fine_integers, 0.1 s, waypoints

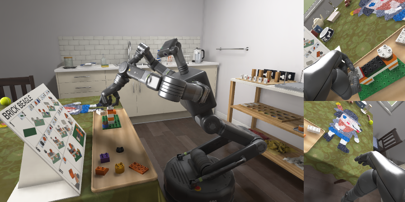R 474 -244 205, 0 0 -100, 100 0 0, 96, tips 15 -12 123, 21 106 124, 4 106 125, -13 107 122, -28 104 102. L 602 209 102, -1 -1 -100, -100 -8 1, 8, tips 18 -30 107, 18 -62 108, 6 -44 63, -10 -42 56, -22 -41 51. Base. Camera 507 1195 403, -13 -96 -27, -99 14 -2
47385,-24354,20538,-22214,-22187,39,9600,1496,-1205,12306,2111,10565,12424,396,10633,12532,-1254,10669,12163,-2814,10436,10223,60179,20925,10194,23031,-21209,-60,766,1785,-3035,10710,1783,-6157,10802,636,-4443,6279,-966,-4226,5595,-2171,-4118,5112,0,0,0

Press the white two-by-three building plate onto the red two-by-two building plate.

47383,-24353,20534,-22219,-22193,32,9600,1492,-1200,12307,2113,10562,12425,393,10631,12533,-1256,10666,12164,-2816,10434,10224,60410,20791,9995,23022,-21207,-86,73,1863,-4109,10180,1985,-5056,10199,635,-4445,6270,-974,-4243,5561,-2138,-4119,5117,-32,-11,0
